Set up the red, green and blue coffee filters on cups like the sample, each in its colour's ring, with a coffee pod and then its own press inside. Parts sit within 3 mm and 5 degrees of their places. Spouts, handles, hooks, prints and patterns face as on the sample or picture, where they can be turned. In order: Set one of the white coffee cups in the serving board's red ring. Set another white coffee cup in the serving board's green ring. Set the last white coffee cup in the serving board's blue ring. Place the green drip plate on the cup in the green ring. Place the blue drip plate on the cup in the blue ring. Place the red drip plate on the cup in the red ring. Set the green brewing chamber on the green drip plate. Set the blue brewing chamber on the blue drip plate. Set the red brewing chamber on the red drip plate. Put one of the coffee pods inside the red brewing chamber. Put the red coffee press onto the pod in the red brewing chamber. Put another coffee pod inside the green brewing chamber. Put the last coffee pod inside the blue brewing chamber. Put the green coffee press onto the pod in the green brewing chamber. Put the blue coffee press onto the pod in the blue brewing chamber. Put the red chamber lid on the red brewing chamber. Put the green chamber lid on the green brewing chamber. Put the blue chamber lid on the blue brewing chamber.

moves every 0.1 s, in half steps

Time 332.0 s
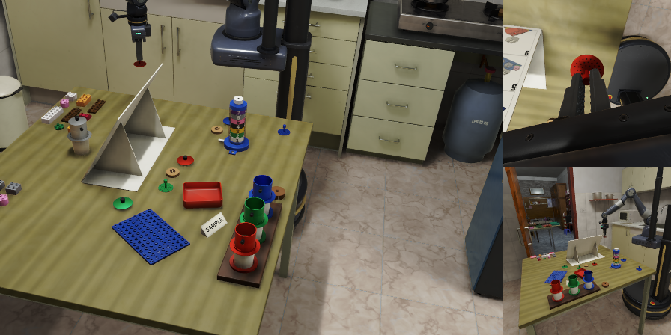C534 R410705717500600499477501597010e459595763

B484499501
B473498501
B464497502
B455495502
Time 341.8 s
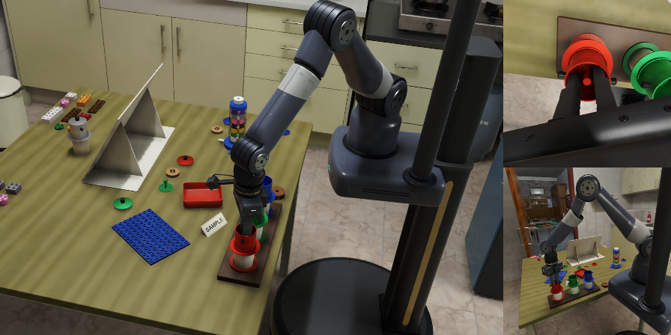C534 R509725509500600500478500597019e550605548

R502492502
R502476502
R500466502
R500464502
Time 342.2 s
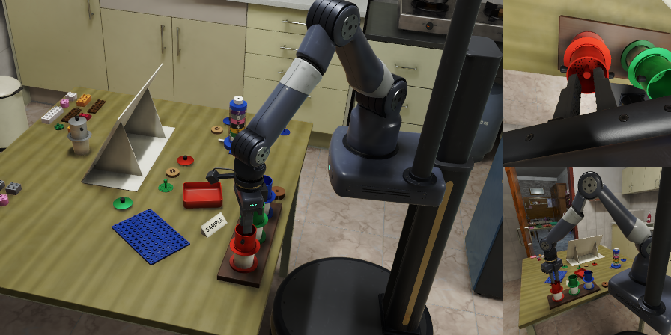C534 R509720509500600500478500597019e552602550

R500472502
hold
hold
hold
R502498502
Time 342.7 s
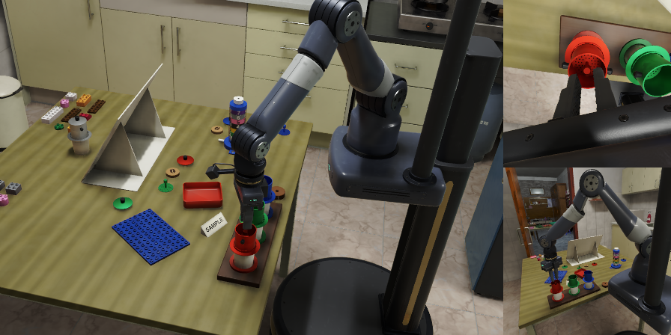C534 R509718509500600500478500597019e553601551

R501496504500500500537
R495486513
R484478530
R469476556500498500500
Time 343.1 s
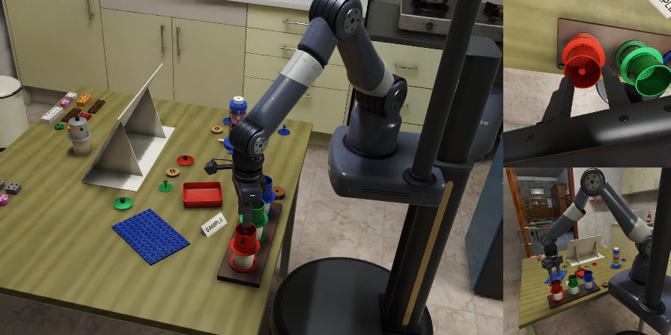C534 R507715512500600500478500597043e553599553

R458482579500496500500
R451488593500496500500
R449494593
R449496595500496500500
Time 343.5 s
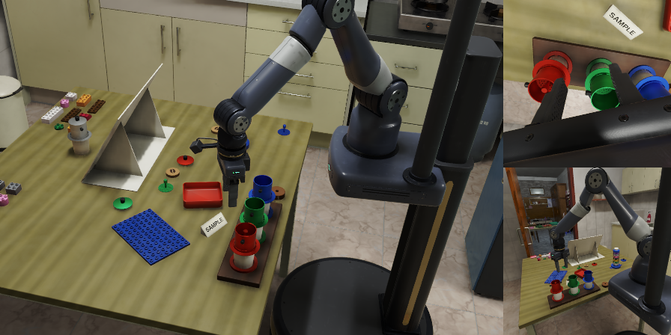C534 R497713530500600499475501597056e549597563

R449498595
R449498593500498502500
R447498594500496502500
R449498593
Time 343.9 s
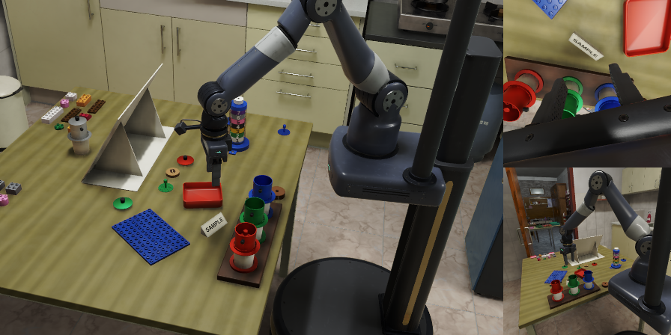C534 R485712551500600499472501596056e543597574

R449500593502498500500
R449500595502496500500
R449498593
R449498595500498502500
